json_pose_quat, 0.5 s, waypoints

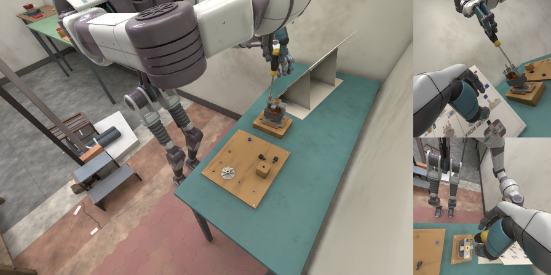R 538 184 1148, 22 -12 -97, -84 49 -26, 40, tips 21 28 153, 34 88 155, 9 89 155. L 498 394 957, 53 -31 -79, -68 41 -61, 40, tips 21 -28 153, 30 -88 154, 6 -89 154. Base. Camera 802 -479 1524, -48 45 -76, 78 62 -12
{"right": {"position": [0.538, 0.184, 1.148], "rotation": [0.066, -0.494, 0.860, -0.110], "gripper": 0.040, "thumb": [0.021, 0.028, 0.153], "index": [0.034, 0.088, 0.155], "middle": [0.009, 0.089, 0.155]}, "left": {"position": [0.498, 0.394, 0.957], "rotation": [0.162, -0.465, 0.824, -0.280], "gripper": 0.040, "thumb": [0.021, -0.028, 0.153], "index": [0.030, -0.088, 0.154], "middle": [0.006, -0.089, 0.154]}, "base": [0.000, 0.000, 0.000]}

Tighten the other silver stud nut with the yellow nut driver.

{"right": {"position": [0.536, 0.185, 1.150], "rotation": [0.114, -0.877, 0.462, -0.058], "gripper": 0.041, "thumb": [0.021, 0.027, 0.153], "index": [0.034, 0.089, 0.155], "middle": [0.009, 0.089, 0.154]}, "left": {"position": [0.498, 0.395, 0.958], "rotation": [0.163, -0.465, 0.824, -0.281], "index": [0.030, -0.089, 0.155], "middle": [0.005, -0.089, 0.155]}}
